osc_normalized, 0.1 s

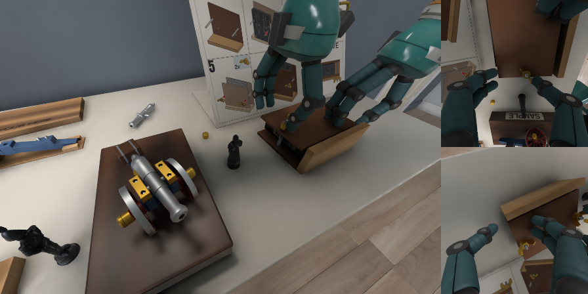R 490 -152 53, -13 27 -95, -42 86 30, 56, tips 0 -37 145, 12 36 146, -12 36 147. L 444 -14 76, 1 0 -100, -80 -61 -1, 58, tips 0 39 146, 12 -36 147, -12 -36 147. Base. Head 15 45. Camera 185 21 226, 68 18 -71, 26 -97 0

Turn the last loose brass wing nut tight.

[0.000, 0.000, 0.000, 0.000, 0.000, 0.000, 0.35, 0.000, 0.000, 0.000, 0.000, 0.000, 0.000, 0.000, 0.000, 0.000, 0.015, 0.029, 0.000, 0.000, 0.000, 0.000, 0.12, 0.000, 0.000, 0.000, 0.000, 0.000, 0.000, 0.000, 0.000, 0.000, 0.000, 0.000, 0.000, 0.000, 0.000]
